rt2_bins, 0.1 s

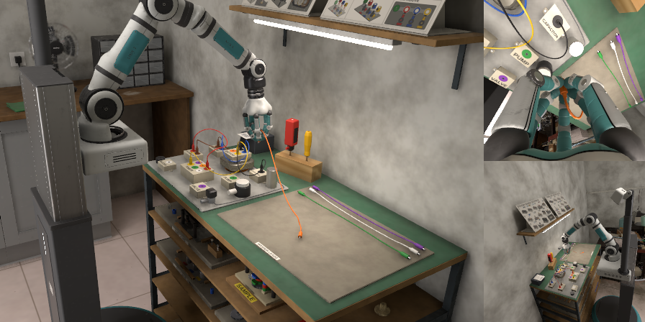R 610 -76 219, 6 -13 -99, -6 -99 12, 6, tips 0 -15 143, 10 -4 146, 5 6 144, -6 7 144, -11 -4 146. Base. Camera -352 -1459 817, 50 78 -38, 85 -53 2

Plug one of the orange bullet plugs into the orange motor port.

0 130 149 128 120 130 134 234 128 128 128 128 128 128 128 128 128 128 128 128 128 128 128 128 128 128
